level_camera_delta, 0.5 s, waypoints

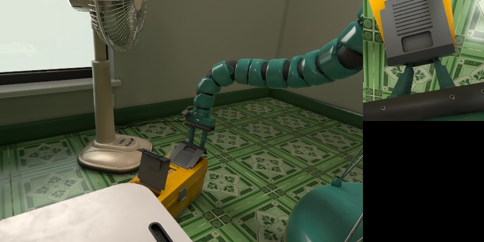R 84 479 905, -9 99 -13, -83 0 56, 40. Camera 663, 2 39 92, 100 -5 0

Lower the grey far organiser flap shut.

R502548502490499507496
